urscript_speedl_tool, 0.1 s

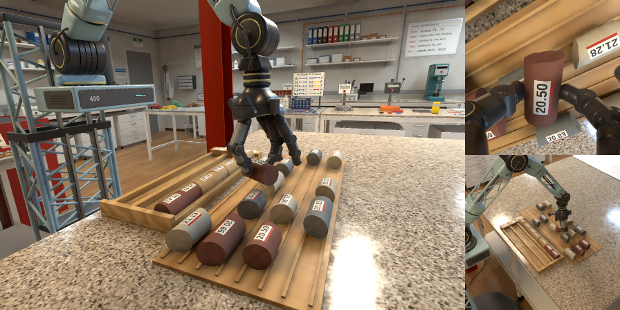R 56 184 579, 1 100 -1, 83 -1 56, 39, tips 0 -32 175, 30 94 176, 0 30 177, -30 98 175. Base. Camera 301, -1 27 96, 100 3 0

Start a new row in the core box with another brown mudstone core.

speedl(in_tool([0.166, 0.107, 0.002, 0.02, 0.02, -1.47]), a=5)
rq_move(214)
set_thumb([0.000, 0.000, 0.000])
set_index([0.000, 0.000, 0.000])
set_middle([0.000, 0.000, 0.000])
set_ring([0.000, 0.000, 0.000])
set_base([0.000, 0.000, 0.00])
